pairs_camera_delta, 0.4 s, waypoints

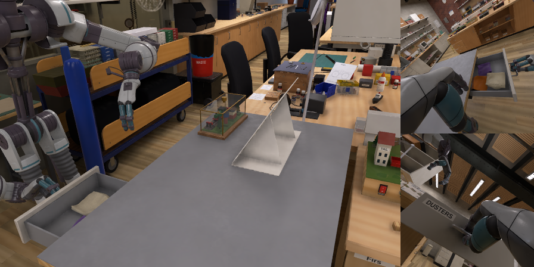R -554 255 1213, 85 46 -25, 27 -79 -55, 0, tips 21 49 152, 29 62 152, 6 60 151. L -294 -51 1276, 3 90 44, -8 -44 90, 80, tips 21 -8 153, 30 -108 155, 6 -108 154. Base. Camera 1506, -3 -90 -44

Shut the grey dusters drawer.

R: position x=+34 y=+4 z=-17 rotation rx=-0.2 ry=+0.2 rz=-0.3 thumb thumb_x=+3 thumb_y=+23 thumb_z=-10 index index_x=+0 index_y=-10 index_z=-4 middle middle_x=+0 middle_y=-2 middle_z=-1 | L: position x=+0 y=+0 z=+1 grip=-1 thumb thumb_x=+0 thumb_y=+0 thumb_z=+0 index index_x=+0 index_y=+1 index_z=+0 middle middle_x=+0 middle_y=+1 middle_z=+0 | base forward=+0 left=+0 turn_left=+0.0
